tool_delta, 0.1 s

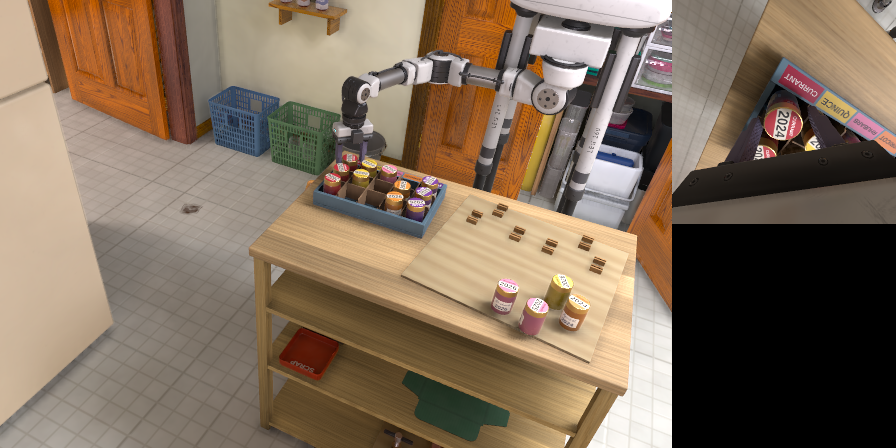R 94 861 1463, 0 100 0, 94 0 35, 66. Base. Camera 1783, 4 60 80, 100 -6 0

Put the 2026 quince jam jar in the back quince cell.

R500500492500500500500
